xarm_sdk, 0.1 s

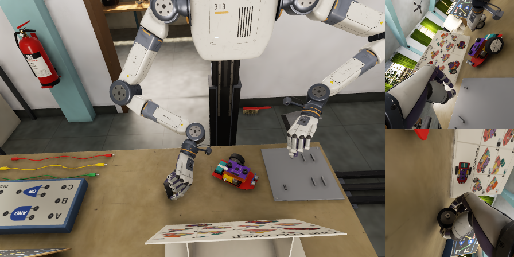R 478 -243 26, 29 -74 -61, 94 35 2, 37, tips 15 11 124, 15 81 125, 6 44 65, -10 42 58, -22 41 53. L 400 201 106, 48 -4 -88, -61 71 -36, 0, tips 15 -37 124, 16 -57 126, 6 -44 74, -10 -41 66, -21 -39 60. Base. Camera 932 -108 771, -72 -5 -70, -1 100 -7
right.set_servo_cartesian([478.1, -243.1, 26.3, 178.1, 52.7, 108.7])
right.set_gripper_position(327)
right.move_thumb(15.2, 11.1, 124.1)
right.move_index(15.2, 81.5, 125.2)
right.move_middle(6.2, 44.5, 65.3)
right.move_ring(-9.9, 41.8, 58.0)
right.move_little(-21.9, 40.6, 52.6)
left.set_servo_cartesian([399.6, 200.9, 106.2, -157.7, 18.2, -132.0])
left.set_gripper_position(0)
left.move_thumb(15.2, -36.9, 124.4)
left.move_index(15.9, -56.9, 125.7)
left.move_middle(6.3, -43.7, 73.9)
left.move_ring(-9.8, -40.6, 66.1)
left.move_little(-20.9, -39.3, 59.8)
base.move(0.0, 0.0, 0.0)

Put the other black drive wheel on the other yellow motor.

right.set_servo_cartesian([478.0, -243.2, 26.1, 178.1, 52.7, 108.8])
right.set_gripper_position(336)
right.move_thumb(15.1, 9.0, 124.1)
right.move_index(15.2, 83.5, 125.2)
right.move_middle(6.2, 44.3, 65.6)
right.move_ring(-9.9, 41.9, 59.1)
right.move_little(-21.9, 40.6, 53.6)
left.set_servo_cartesian([399.6, 201.1, 106.1, -157.7, 18.2, -132.0])
left.move_thumb(15.5, -36.6, 124.4)
left.move_index(15.8, -56.8, 125.6)
left.move_middle(6.3, -43.6, 73.9)
left.move_ring(-9.9, -40.2, 65.8)
left.move_little(-20.6, -39.3, 59.8)
base.move(0.0, 0.1, 0.0)
